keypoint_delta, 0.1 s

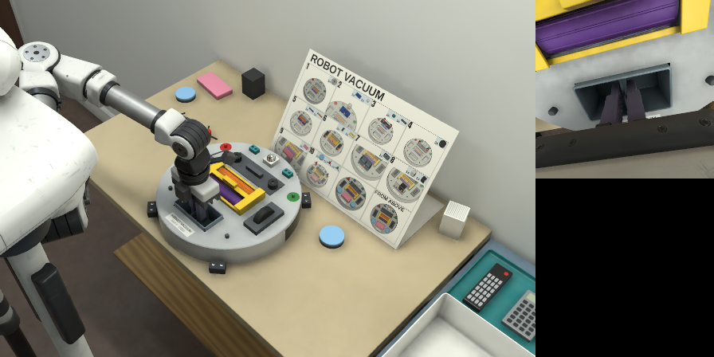R -159 1053 914, 0 100 0, 70 0 -72, 8. Base. Camera 1906, 0 72 70, 100 0 0

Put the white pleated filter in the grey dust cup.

R500486500494500506506500494 B500500500
